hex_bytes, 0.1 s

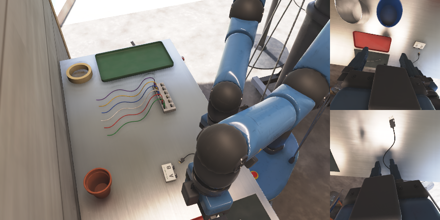R 142 694 441, -1 100 -1, -58 0 81, 28. L 72 568 208, -5 100 -5, -31 3 95, 92. Camera 729, 0 76 65, 100 0 0

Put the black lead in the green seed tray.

7F1801849800800800B47800800800800800800059
